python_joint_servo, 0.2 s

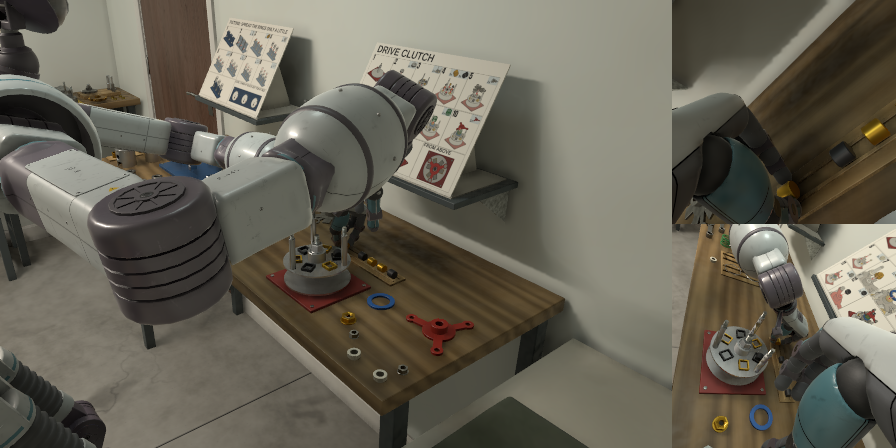R joints 3 93 26 110 119 -68 -43, 559 -453 277, 0 0 -100, 49 87 0, 54, tips 22 21 153, 34 95 155, 9 95 154. L joints 90 10 -84 89 28 -95 74, 751 -133 29, 4 22 -98, -100 -4 -5, 6, tips 21 -39 153, 24 -75 155, 9 -54 93. Torso joints 491. Base. Camera -63 -1185 702, 54 73 -42, 80 -60 0
right.servo_j([0.057, 1.620, 0.458, 1.917, 2.084, -1.189, -0.745])
right.gripper.move(0.054)
right.move_thumb(0.022, 0.021, 0.153)
right.move_index(0.034, 0.095, 0.155)
right.move_middle(0.009, 0.095, 0.154)
left.servo_j([1.574, 0.175, -1.472, 1.558, 0.483, -1.650, 1.294])
left.gripper.move(0.006)
left.move_thumb(0.021, -0.039, 0.153)
left.move_index(0.024, -0.075, 0.155)
left.move_middle(0.009, -0.054, 0.093)
torso.move(0.491)
base.move(0.000, 0.000, 0.000)

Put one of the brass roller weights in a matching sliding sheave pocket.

right.gripper.move(0.055)
right.move_index(0.033, 0.095, 0.155)
right.move_middle(0.008, 0.095, 0.154)
left.gripper.move(0.000)
left.move_thumb(0.022, -0.050, 0.150)
left.move_index(0.025, -0.067, 0.152)
left.move_middle(0.009, -0.053, 0.089)
